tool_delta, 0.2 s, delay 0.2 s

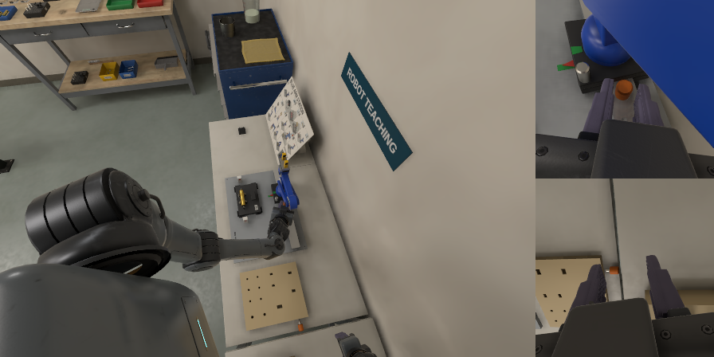R 238 835 -138, 3 99 10, 30 8 -95, 47. L 83 966 384, 19 59 78, 97 0 -24, 25. Base. Head 61 61. Camera 1780, 0 88 48, 100 0 0

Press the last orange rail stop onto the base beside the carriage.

R472488521508501465483 L500444429509489486500 B500500500 E500500
